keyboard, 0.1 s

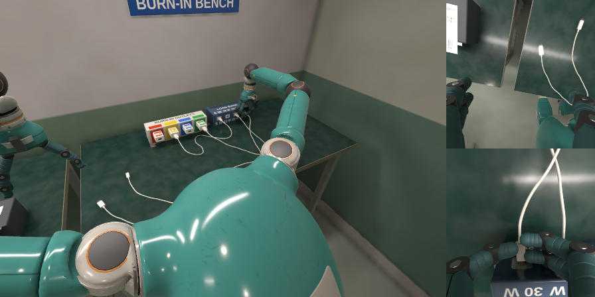R 136 553 1010, -2 100 0, -87 -2 -50, 4, tips 0 -11 129, 12 7 130, -12 11 130. L -429 376 362, 0 100 0, 79 0 61, 126, tips 0 75 145, 12 -74 147, -12 -74 147. Base. Camera 600, 1 62 79, 100 -2 0

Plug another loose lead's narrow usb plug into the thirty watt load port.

R> x4
